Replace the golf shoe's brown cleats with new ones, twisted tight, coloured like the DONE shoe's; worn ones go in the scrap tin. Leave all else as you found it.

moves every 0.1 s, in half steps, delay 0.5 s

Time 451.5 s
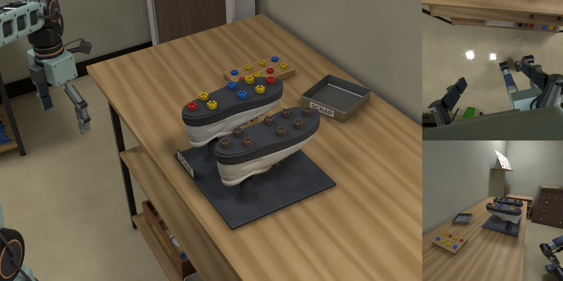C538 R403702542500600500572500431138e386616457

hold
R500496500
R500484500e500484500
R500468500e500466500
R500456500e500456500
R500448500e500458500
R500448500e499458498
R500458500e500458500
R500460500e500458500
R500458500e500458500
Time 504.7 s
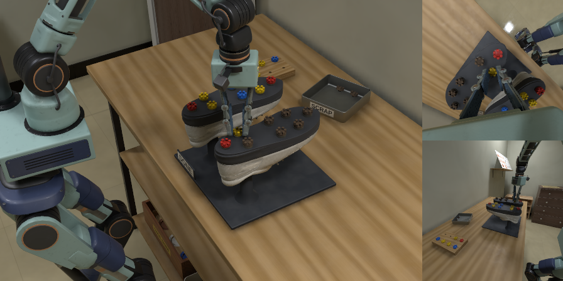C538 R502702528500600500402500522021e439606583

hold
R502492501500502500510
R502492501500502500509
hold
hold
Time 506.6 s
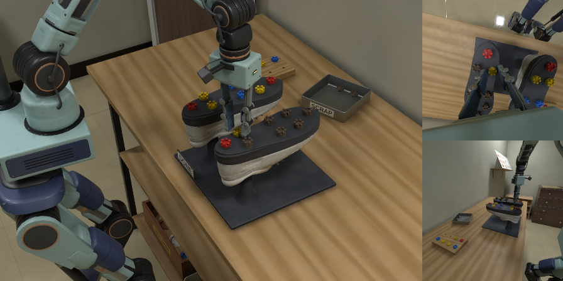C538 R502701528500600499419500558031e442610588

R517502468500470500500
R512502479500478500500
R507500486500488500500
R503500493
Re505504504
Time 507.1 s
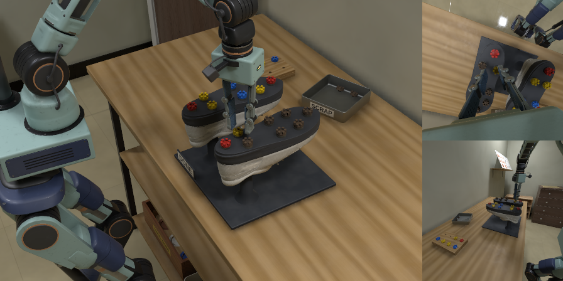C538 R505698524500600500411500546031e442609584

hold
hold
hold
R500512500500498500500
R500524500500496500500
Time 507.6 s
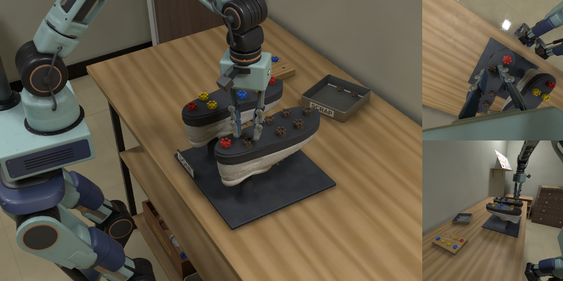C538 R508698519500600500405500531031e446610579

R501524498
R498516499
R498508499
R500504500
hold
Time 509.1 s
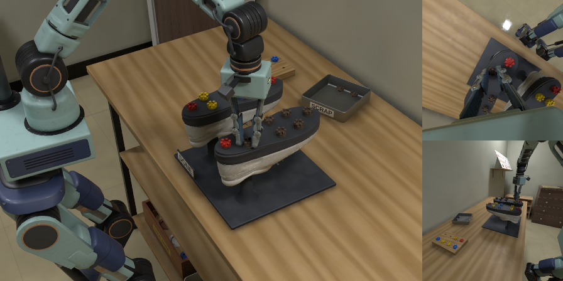C538 R508703518500600500404500529022e448612579

R498500499501424498500
R498498499501408498500
R498498499500400500500e484484477
R498498499500400500500
R498498499500400500500
R496498498501400498500
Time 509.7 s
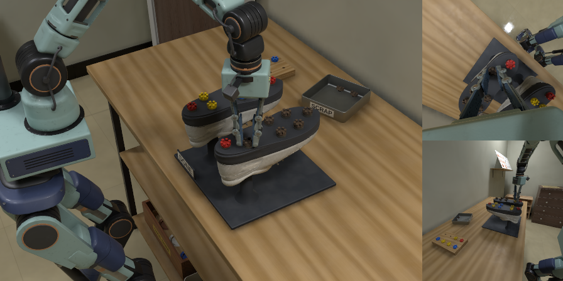C538 R508703518500600500401500511021e446610578

R496498498501400498500
R496498498500400500500
R496498498500402500500
R496498498500400500500e489494481
R497496496500400500500
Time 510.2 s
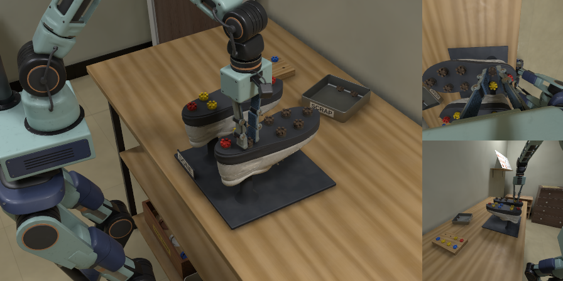C538 R508703519500600500430500428021e442606571

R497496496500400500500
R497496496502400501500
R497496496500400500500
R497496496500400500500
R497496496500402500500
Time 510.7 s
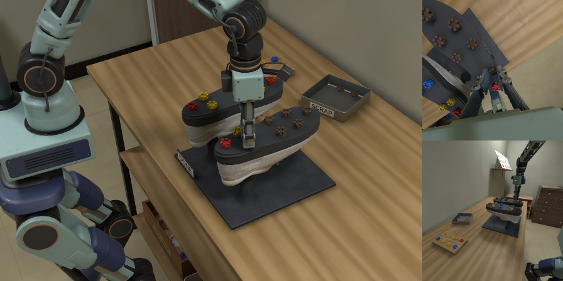C538 R508702519500600500517500401021e438603565

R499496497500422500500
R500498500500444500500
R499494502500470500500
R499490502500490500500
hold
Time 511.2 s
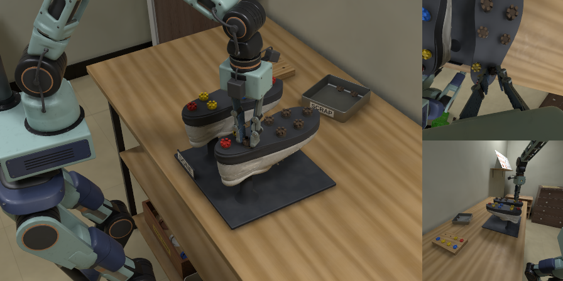C538 R508702519500600500590500455022e435601559

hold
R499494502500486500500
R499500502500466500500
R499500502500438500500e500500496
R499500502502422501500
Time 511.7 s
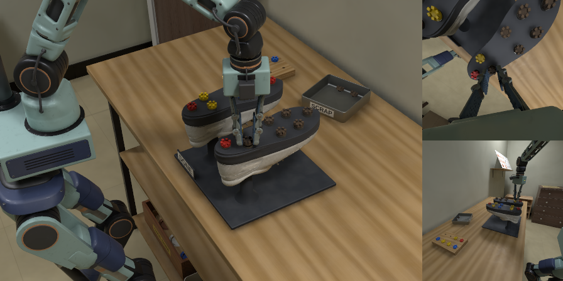C538 R508702518500600500600500499022e434600556

R499494502500442500500
R497490501500474500500
R497490501500492500500
hold
hold
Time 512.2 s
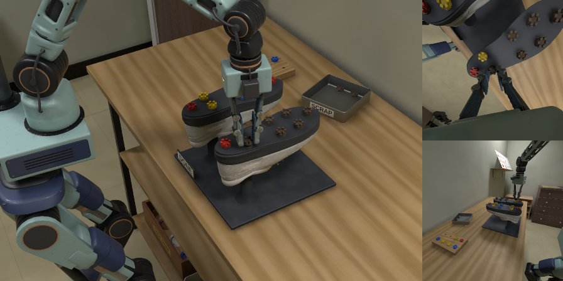C538 R508702518500600500597500524021e434600555

hold
R504484506502502501500
R510470516502506501500
R530466545504514502500
R547472573507522503500
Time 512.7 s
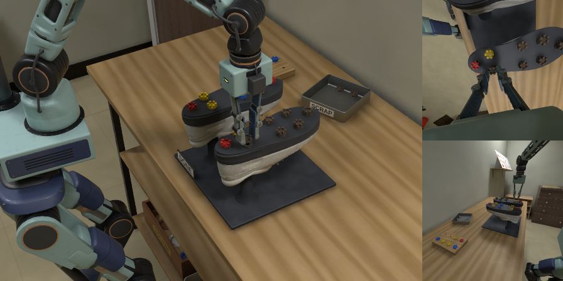C538 R508700518500600500587500550021e433600554

R557482591509526504500
R557488594509528504500
R559492594510528502500
R559496594511526501500
R557498594509526500500
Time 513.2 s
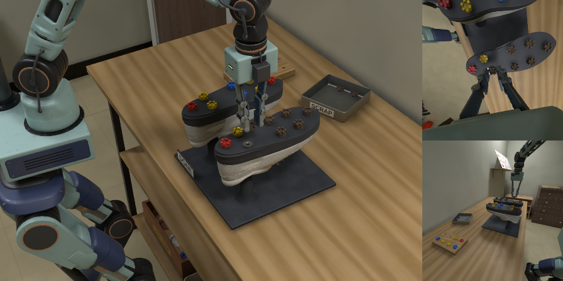C538 R512694525499600502590500543021e433600555

R557498594509526500500
R557500594511528501500
R557504594511528501500
R557512594509526500500
R557520594510526498500e537542535
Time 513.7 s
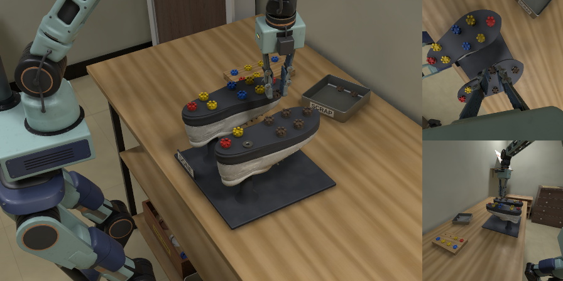C538 R528692551497599511598501519021e444607561

R557530591510528498500
R556538588511528496500
R553548585511528496500
R549556583511528496500
R547564578509528495500
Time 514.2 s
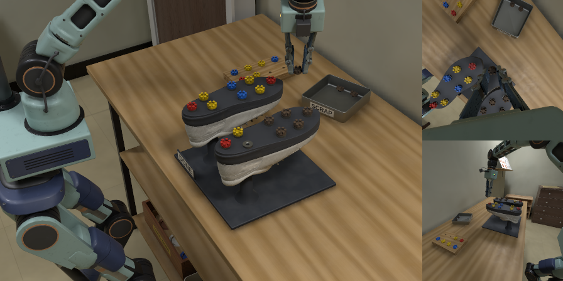C538 R543693576500598519600501494021e455617568

R546568575509528495500
R545570572509526495500
R545572572508526493500
R544574572508528493500
R541572568508528493500
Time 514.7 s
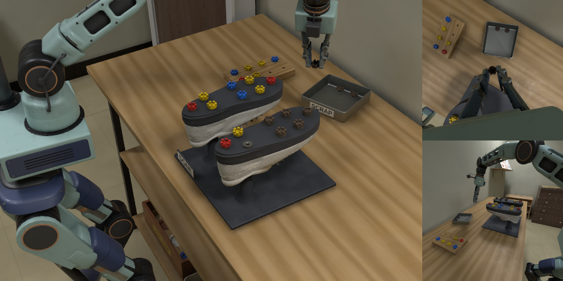C538 R558706600508596527595501468021e464630576

R537570557507524494500
R531564546505520494500
R518550526504516495500
R508532511502510496500
R502514501501504498500
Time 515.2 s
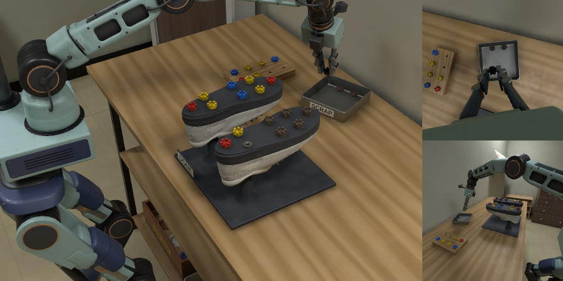C538 R569725620519593530584501445021e469645585

hold
R501500498
hold
hold
R500512500
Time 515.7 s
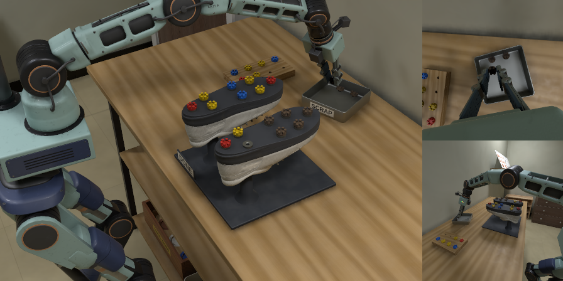C538 R575738629527591530575500434021e471656590

R500524500
R500540500
R501546498
R501538498
R500524500501500498510
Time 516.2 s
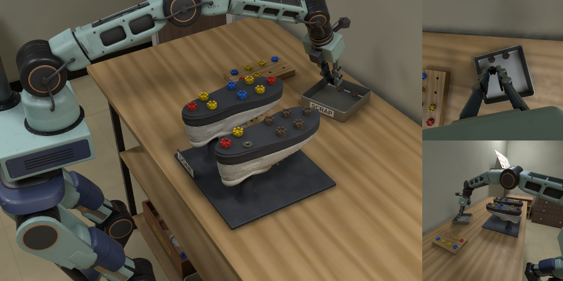C538 R575739629527591530575500434021e472656590

R499510502501500498509
hold
hold
hold
hold
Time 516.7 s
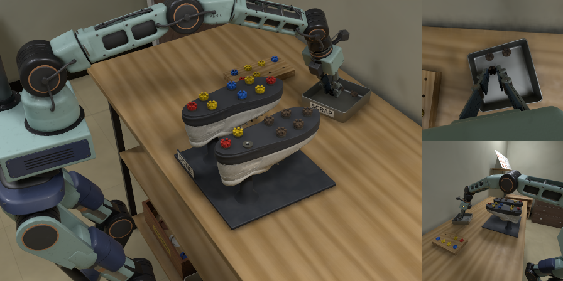C538 R575749628527591530575500434021e473661590

hold
R500482500
R496462503499500502500
R478444518496502505500
R457442539492504507500
R437458559489504508500
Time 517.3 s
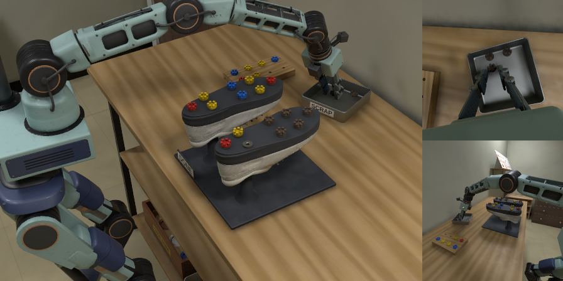C538 R575749629527591531575500434031e473661590

R423482570488504512500e458466566
R418498574487504514500
R418500574487504514500
R419500572488506512500
R418498574488506512500
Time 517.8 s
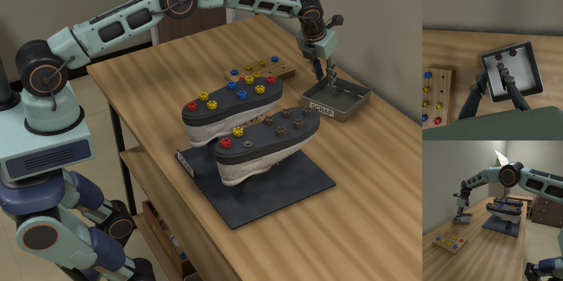C538 R569738634525593527574500432031e469653594

R418500576487504514500
R422504571487504514500
R429508566490504513500
R439512555491504509500
R461516535494502508500
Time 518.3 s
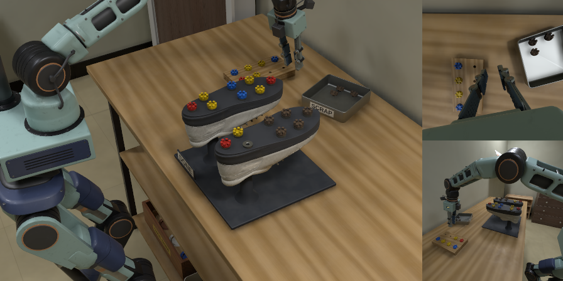C538 R547736654515598515570500429031e458646610

R481520517
R496514505
hold
R500498500500500500500
R500500500
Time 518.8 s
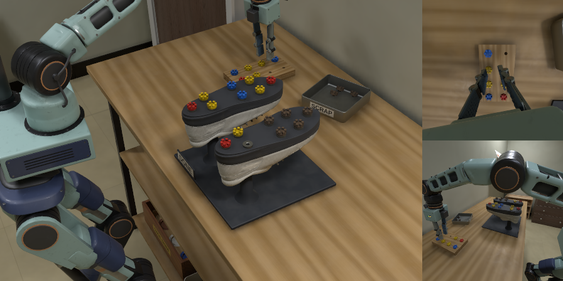C538 R528738672506600505567499426031e451651622

hold
hold
hold
hold
hold
R502498501
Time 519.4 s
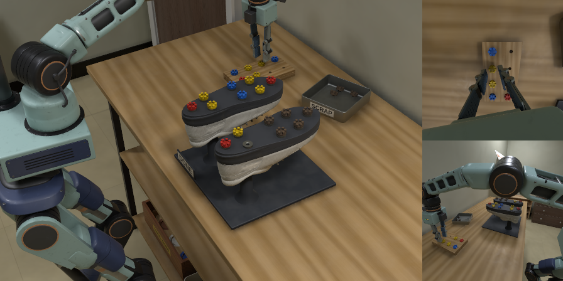C538 R526740673504600504567500426031e451655623

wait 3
R500508500
R500518500
R500522500
R500522500
R500516500
R500512500
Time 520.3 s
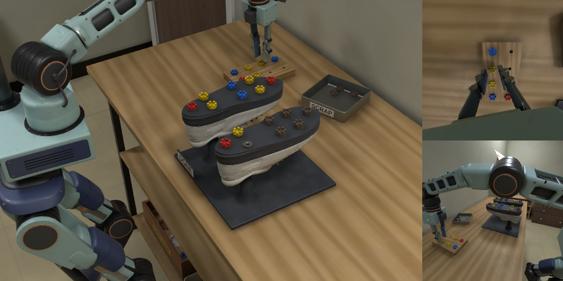C538 R527740673504600504567500426031e451655623

hold
hold
R500500500500500500469
hold
hold
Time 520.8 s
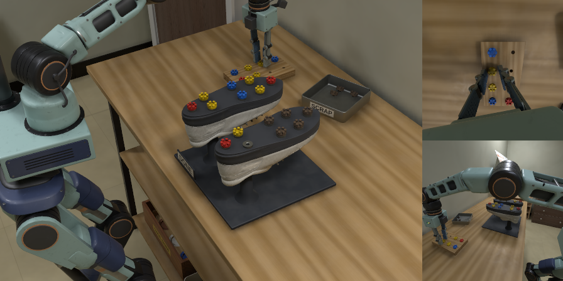C538 R527745673504600504567500426031e451657623

hold
hold
hold
hold
hold
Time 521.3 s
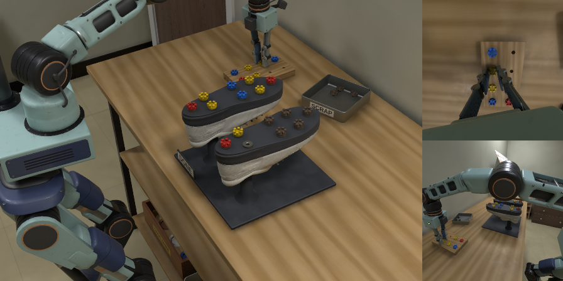C538 R527746673504600504567500426022e452657624

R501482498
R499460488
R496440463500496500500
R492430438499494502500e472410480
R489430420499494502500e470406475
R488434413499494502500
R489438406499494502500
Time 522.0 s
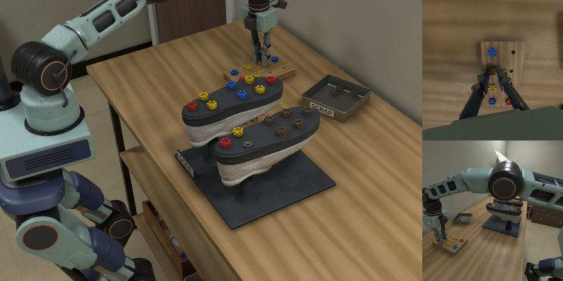C538 R527745673504600504567500426021e451657623

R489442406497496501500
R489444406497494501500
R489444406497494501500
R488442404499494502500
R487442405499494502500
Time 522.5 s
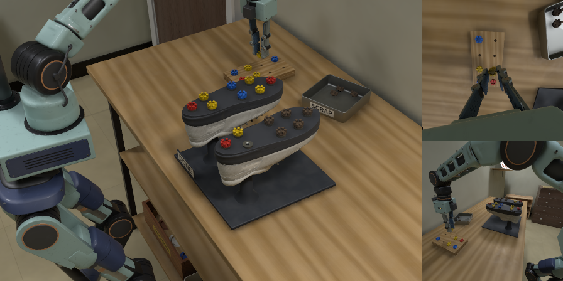C538 R525727656504600505571500429023e445634617

R488444404500494500500e475456455
R489446402498496499500
R489450402497496501500
R490454400499494502500
R489462397499494502500
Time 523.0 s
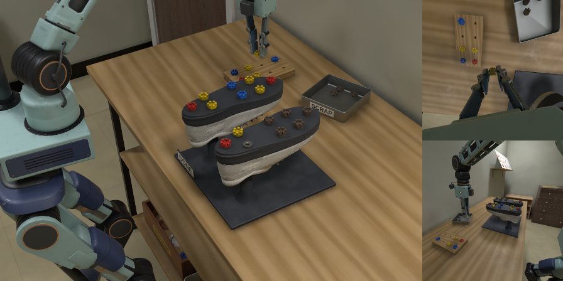C538 R521711631504600504574500433021e438615604

R488468395499494502500
R486476394500494500500
R488482390498494499500
R486490389498494499500
R487496392499494502500
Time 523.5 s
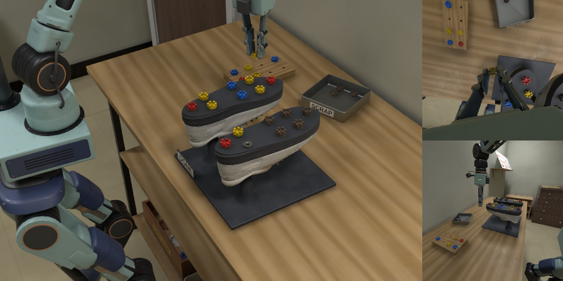C538 R518697604503600505578500437021e431604590

R488500390499494502500
R488502390e506498474
R488504390498496499500e508500475
R488502390498494499500e511502472
R489502388500494500500
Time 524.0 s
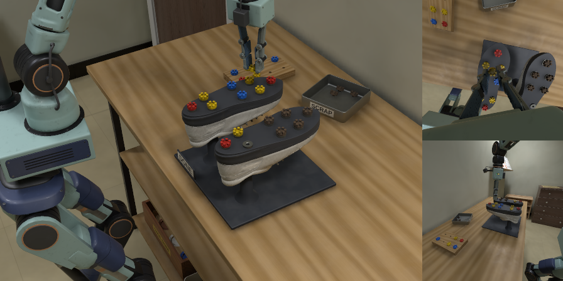C538 R514691574503600505581500442021e427598578

R487504392500494500500
R489506402498494499500
R489504415498496499500
R492506441
R497508465498498499500
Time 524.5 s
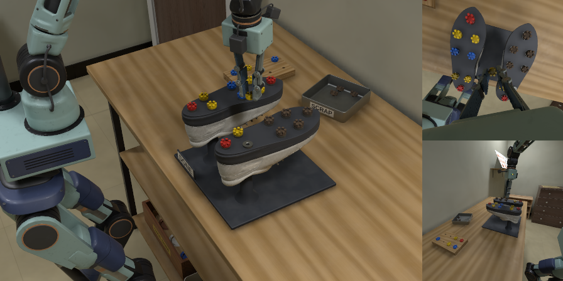C538 R511691544503600505584500446021e429598570

R498506486
R499502497
hold
hold
hold
